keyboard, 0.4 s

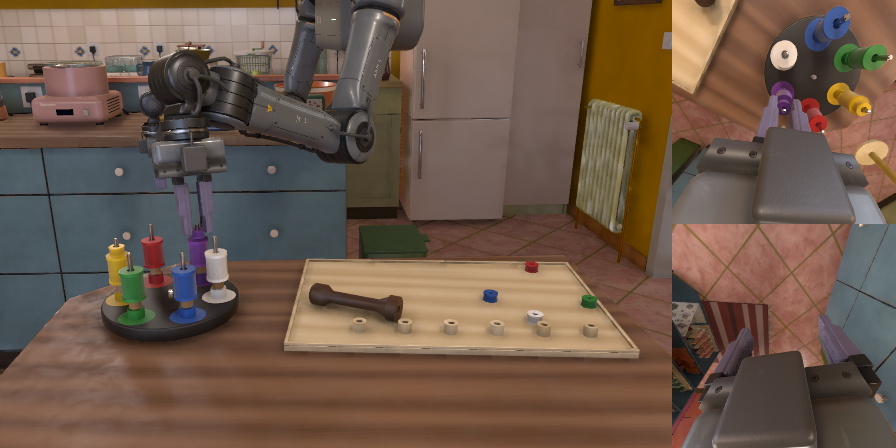R -485 409 1628, 0 100 0, -28 0 96, 94. L -203 279 838, 8 98 -18, -91 0 -41, 20. Base. Camera 1247, 0 31 95, 100 1 0

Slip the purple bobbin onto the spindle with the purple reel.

L> f2 z15
